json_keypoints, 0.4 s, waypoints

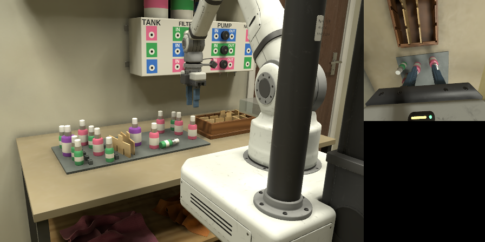R 600 -112 139, 0 -1 -100, -100 1 0, 38. Base. Camera -368 515 382, 83 -50 -26, -51 -86 2
{"arm": {"points": [599.8, -110.5, 259.0, 628.7, -112.3, 139.0, 570.7, -111.8, 139.1]}, "base": [0.0, 0.0, 0.000]}

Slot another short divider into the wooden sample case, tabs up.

{"arm": {"points": [580.8, 44.9, 256.7, 609.6, 43.7, 136.7, 551.6, 44.2, 136.8]}, "base": [-0.1, 0.0, 0.000]}
